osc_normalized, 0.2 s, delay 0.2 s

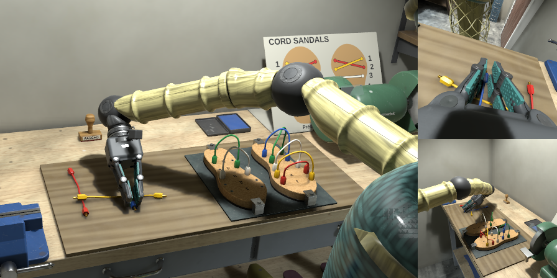R 798 -13 890, -80 26 -54, 31 95 0, 13. Camera -191 627 1652, 67 -58 -46, -62 -78 8

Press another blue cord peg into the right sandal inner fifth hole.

[0.004, -0.014, 0.072, -0.007, -0.016, 0.010, 1.00]
